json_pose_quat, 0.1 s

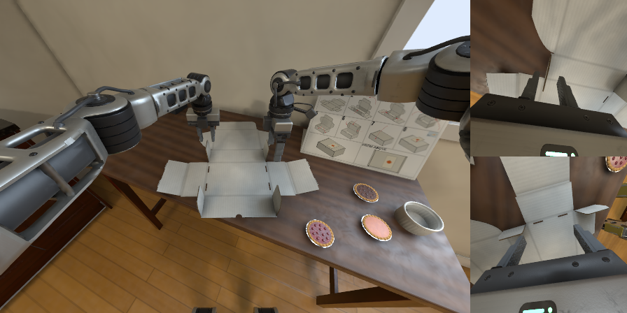R 513 -133 129, -16 0 -99, -99 0 16, 95. L 611 112 96, -1 0 -100, 1 -100 0, 36. Base. Head 0 46. Camera 121 0 495, 70 0 -72, 0 -100 0
{"right": {"position": [0.513, -0.133, 0.129], "rotation": [0.059, 0.706, -0.703, -0.056], "gripper": 0.095}, "left": {"position": [0.611, 0.112, 0.096], "rotation": [0.000, -1.000, -0.007, 0.003], "gripper": 0.036}, "base": [0.000, 0.000, 0.000], "head": [0.000, 0.799]}

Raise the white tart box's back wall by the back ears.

{"right": {"position": [0.513, -0.132, 0.129], "rotation": [0.059, 0.707, -0.702, -0.057]}, "left": {"position": [0.611, 0.112, 0.078]}}
